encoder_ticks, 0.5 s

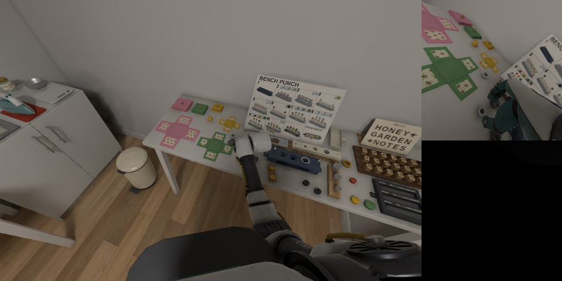R joints 14 2 90 -5 -65 11, 529 -264 853, 4 -1 -100, 98 -17 4, 38, tips 15 20 124, 24 73 125, 6 74 125, -10 41 66, -21 39 60. Torso joints 419. Base. Camera 70 -16 1517, 63 -11 -77, -17 -99 0
2202,2073,3075,1991,1309,2170,38,15,20,124,24,73,125,6,74,125,-10,41,66,-21,39,60,419,0,0,2048

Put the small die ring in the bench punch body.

2198,2073,3056,1990,1334,2173,38,15,20,124,24,73,125,6,73,125,-10,41,65,-21,39,60,419,0,0,2048
